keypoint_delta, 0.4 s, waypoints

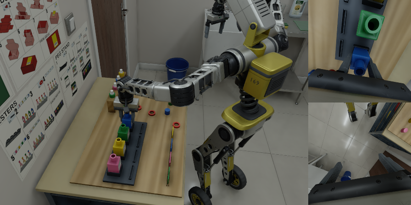R 373 604 1388, 0 100 0, -82 0 -57, 110. L -112 818 850, 0 100 -1, -99 0 13, 44. Base. Camera 899, 1 64 77, 100 -2 0

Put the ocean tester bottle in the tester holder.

R500500500 L500500500480500501520500496 B500500500
